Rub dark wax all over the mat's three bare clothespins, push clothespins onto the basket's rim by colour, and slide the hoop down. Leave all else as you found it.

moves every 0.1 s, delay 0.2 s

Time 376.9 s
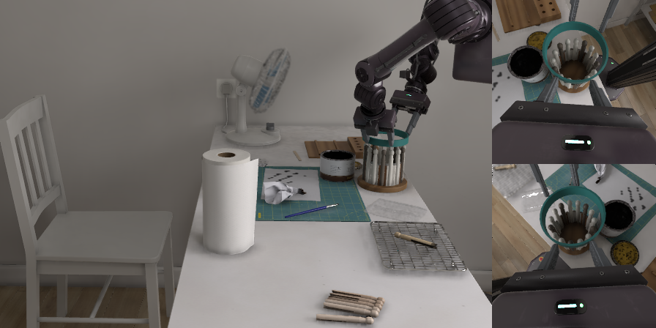C518 R620634748457578454426499567060e675562850 L601634720528577557590500456061e616535631

hold
hold
L504499503
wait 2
R499501495497499500500 L503501502500500499500
R499504494496499499500 L502503500499500498500
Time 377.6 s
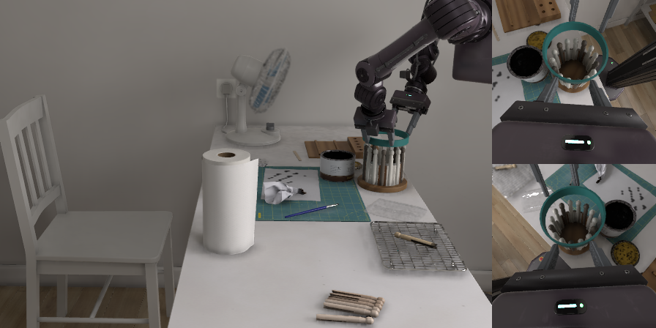C518 R620634748457578453426499567060e675562850 L601634720528577557590500456061e617535630

R499507495 L503506501499501498500
R500509497 L503509503
R500510497499500500500 L504511503
R501512497 L504512503
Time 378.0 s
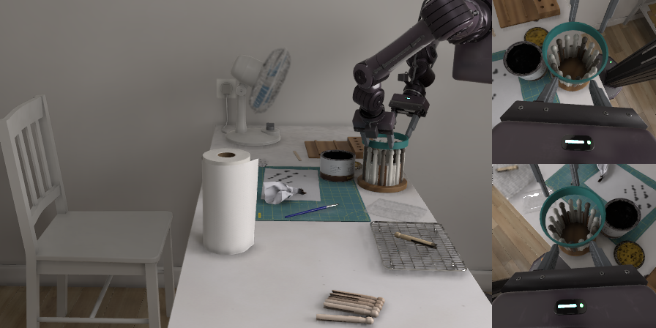C518 R619637747459577451426502567060e675564850 L600637719529578555590497456061e615535631

R501514497 L504514503
R500516497 L504516503
R500520497e498509495 L504520503
R500523497 L504524503
